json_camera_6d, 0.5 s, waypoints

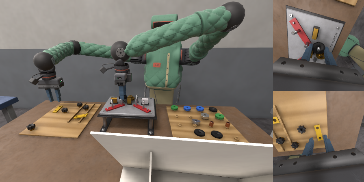R -449 46 716, 1 92 38, -100 2 0, 32. L -66 23 639, 1 92 38, 9 -38 92, 38. Camera 376, -1 -92 -38
{"right": {"position": [-0.449, 0.046, 0.716], "rotation": [0.009, 0.383, -0.924, -1.000, 0.016, -0.003], "gripper": 0.032}, "left": {"position": [-0.066, 0.023, 0.639], "rotation": [-0.996, -0.028, 0.084, 0.088, -0.381, 0.920], "gripper": 0.038}}

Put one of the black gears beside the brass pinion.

{"right": {"position": [-0.449, 0.046, 0.716], "rotation": [0.010, 0.382, -0.924, -1.000, 0.016, -0.005], "gripper": 0.032}, "left": {"position": [-0.067, 0.035, 0.644], "rotation": [-0.996, -0.028, 0.084, 0.089, -0.381, 0.920], "gripper": 0.028}}
